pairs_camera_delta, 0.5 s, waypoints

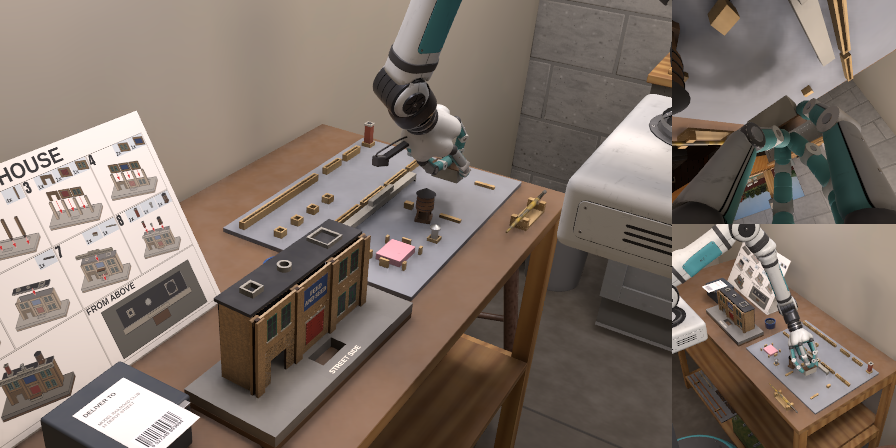R 203 -119 1444, 41 36 84, 43 -89 18, 0, tips 0 -3 143, 33 -12 153, 6 6 145, -6 6 145, -33 -12 154. Base. Camera 690, 4 -87 -49

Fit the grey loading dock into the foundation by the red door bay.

position x=+2 y=+5 z=-58 rotation rx=-7.4 ry=-11.4 rz=-22.3 grip=+1 thumb thumb_x=+0 thumb_y=+11 thumb_z=-9 index index_x=-8 index_y=+2 index_z=-2 middle middle_x=-8 middle_y=-8 middle_z=-6 ring ring_x=+8 ring_y=-8 ring_z=-6 little little_x=+9 little_y=+2 little_z=-2 | base forward=+0 left=+0 turn_left=+0.0
